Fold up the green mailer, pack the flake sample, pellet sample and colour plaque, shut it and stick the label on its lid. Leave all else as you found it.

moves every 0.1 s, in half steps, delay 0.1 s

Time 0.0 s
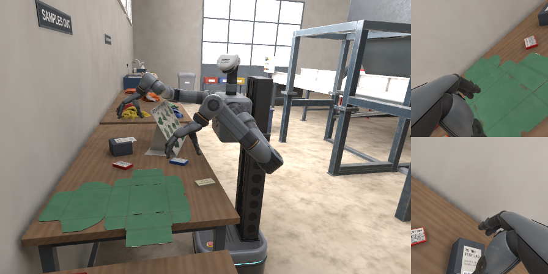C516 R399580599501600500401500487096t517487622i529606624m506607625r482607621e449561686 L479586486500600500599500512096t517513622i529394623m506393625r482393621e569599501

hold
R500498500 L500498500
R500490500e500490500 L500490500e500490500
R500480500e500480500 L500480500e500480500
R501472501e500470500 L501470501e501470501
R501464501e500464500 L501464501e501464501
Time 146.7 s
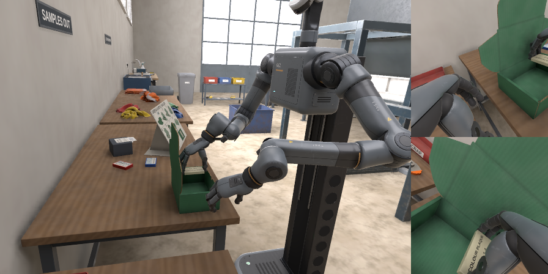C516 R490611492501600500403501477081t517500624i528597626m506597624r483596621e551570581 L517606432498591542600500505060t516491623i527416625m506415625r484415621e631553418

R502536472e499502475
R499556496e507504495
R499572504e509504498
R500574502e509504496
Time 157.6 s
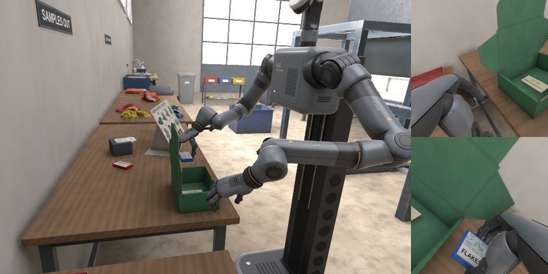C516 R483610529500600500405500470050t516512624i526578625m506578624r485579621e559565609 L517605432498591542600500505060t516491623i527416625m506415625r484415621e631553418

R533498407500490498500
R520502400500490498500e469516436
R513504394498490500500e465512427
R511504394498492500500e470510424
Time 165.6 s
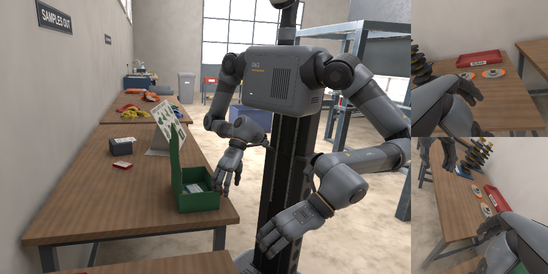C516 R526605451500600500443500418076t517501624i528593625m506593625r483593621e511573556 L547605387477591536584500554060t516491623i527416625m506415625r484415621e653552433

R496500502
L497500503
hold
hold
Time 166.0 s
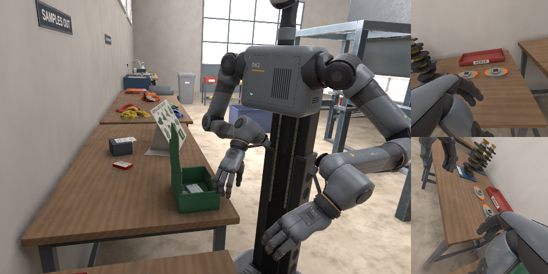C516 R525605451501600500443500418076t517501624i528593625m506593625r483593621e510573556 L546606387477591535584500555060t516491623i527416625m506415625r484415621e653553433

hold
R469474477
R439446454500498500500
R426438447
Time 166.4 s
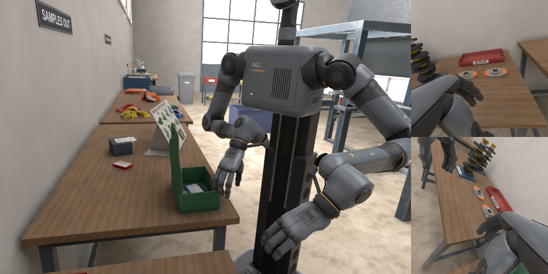C516 R521602448500600500443500418076t517501624i528593625m506593625r483593621e508573551 L547605388477591535584500555060t516491623i527416625m506415625r484415621e653553433

R423440453500498500500
R424440465e459486459
R423440474499498501500
R417440483
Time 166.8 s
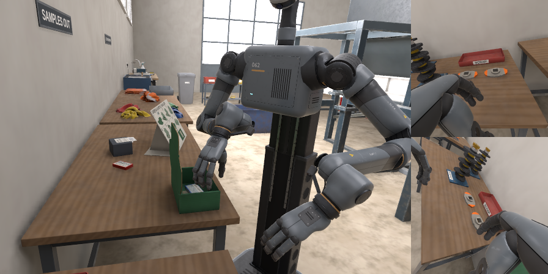C516 R504588438501600500445501417076t517501624i528593625m506593625r483593621e500570542 L547606387477591535584500555060t516491623i527416625m506415625r484415621e653553433

R416442487500498500500
R413440493
R409440500
R410442506499498501500
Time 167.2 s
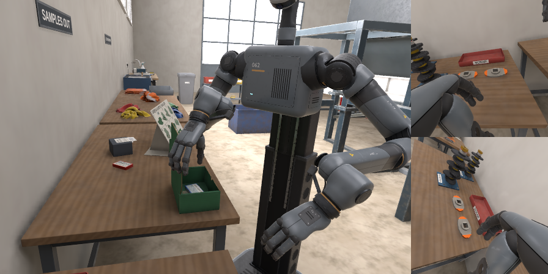C516 R487577436501600500446501416076t517501624i528593625m506593625r483593621e493567538 L547606387477591535584500555060t516491623i527416625m506415625r484415621e653553433

R411450510
R419468517
R427484522501498501500
R435498535
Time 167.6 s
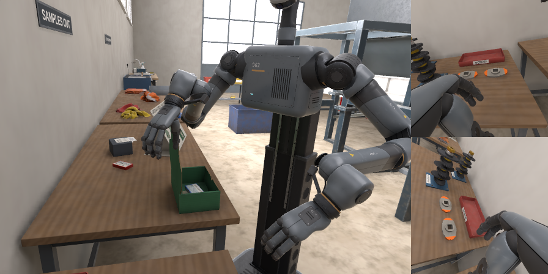C516 R466566439501600500447501415076t517501624i528593625m506593625r483593621e485561538 L547606387477591535584500555060t516491623i527416625m506415625r484415621e653553433

R439510550
R444518568499498501500
R446522581
R448526588
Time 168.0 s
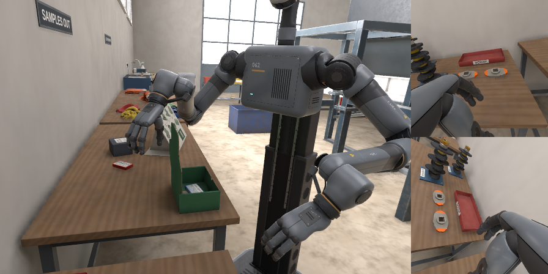C516 R452569451500600500448500414076t517501624i528593625m506593625r483593621e485561552 L547606387477591536584500555060t516491623i527416625m506415625r484415621e653553433

R448530591501498499500
R451532594
R455532592
R455532592501498501500
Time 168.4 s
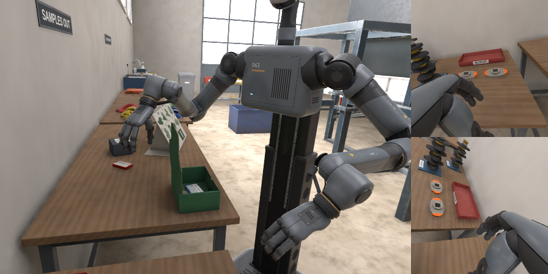C516 R441576471501600500449500414076t517501624i528593625m506593625r483593621e491560568 L546606387477591535584500555060t516491623i527416625m506415625r484415621e653553433

R451532594
R451532588500498500500
R451534585
R451534582
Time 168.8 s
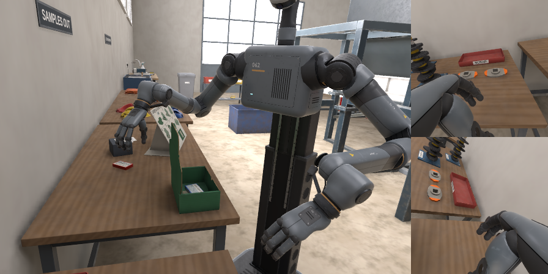C516 R430583492500600500450500413076t517501624i528593625m506593625r483593621e497557580 L547606387477591535584500555060t516491623i527416625m506415625r484415621e653553433

R452536581501498501500
R452536584
R452538584500498500500
R453538582
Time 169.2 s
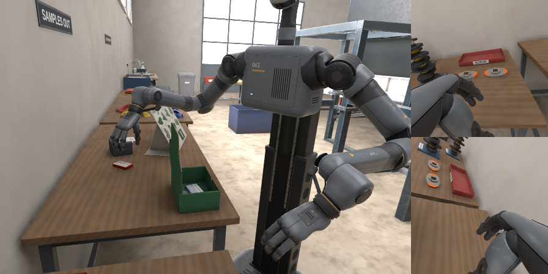C516 R420591510500600500451500413076t517501624i528593625m506593625r483593621e499554586 L547606387477591535584500555060t516491623i527416625m506415625r484415621e653553433

R453540582500498500500
R453542582
R455542581
R458542581501498501500
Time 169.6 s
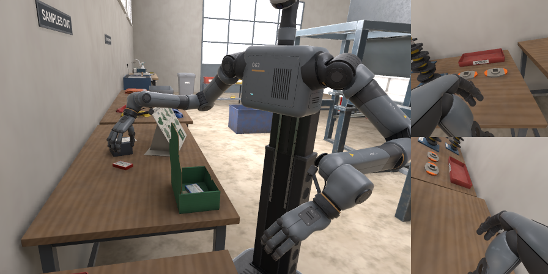C516 R411599526500600499453500412076t517501624i528593625m506593625r483593621e499553588 L547606387477591535584500555060t516491623i527416625m506415625r484415621e653553433

R456544582
R456544582
R458546581500498500500
R458548581
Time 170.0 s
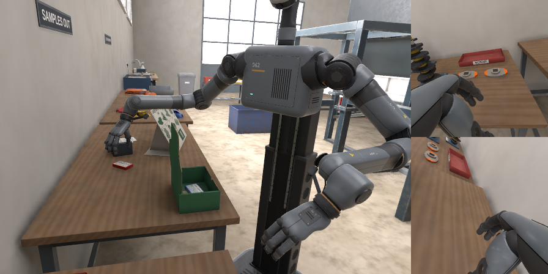C516 R401609545500600500453500411076t517501624i528593625m506593625r483593621e495551587 L547606387477591535584500555060t516491623i527416625m506415625r484415621e653553433

R462546576
R478528547
R495508514
hold
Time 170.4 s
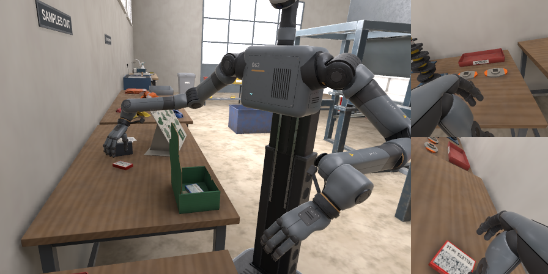C516 R393618559500600499454499411076t517501624i528593625m506593625r483593621e487548582 L546606387477591535584500555060t516491623i527416625m506415625r484415621e653553433

hold
R500500500
hold
R510516498
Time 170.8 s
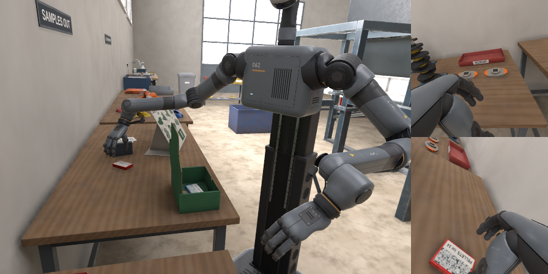C516 R394618560500600500454500411076t517501624i528593625m506593625r483593621e487548582 L547606387477591535584500555060t516491623i527416625m506415625r484415621e653553433

R531542490500502500500
R535558489t500502500i500498500r500497500
R517560494t500507501i500495501m500498500
R501552499t500504500i500496500m500495500r500496500
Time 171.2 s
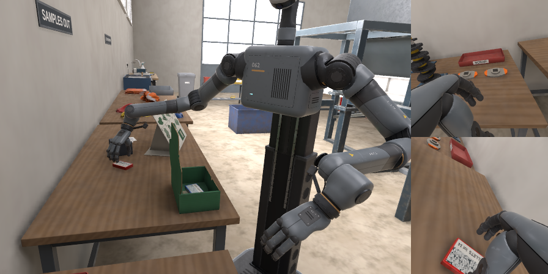C516 R398626558500600500454500411075t517501624i528593625m506593625r483593621e491552582 L547606387477591535584500555060t516491623i527416625m506415625r484415621e653553433

R499538499t500504500m500498500
R499522501t500499500m500498500r500498500
R501510501t500502500i500498500m500498500
Rt500499500i500499500m500499500
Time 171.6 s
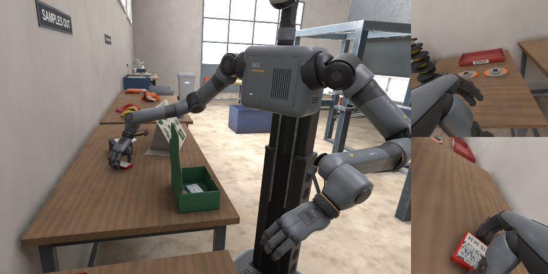C516 R398635558500600500454500411067t517506624i527588625m506590625r484589621e489553577 L546606387477591535584500555060t516491623i527416625m506415625r484415621e653553433

Ri500500501m500499500
Rt500501500i500497500m500497500r500497500
Rt500507500i499491500m500492500r501492500
Rt500510500i499490500m500488500r501488500
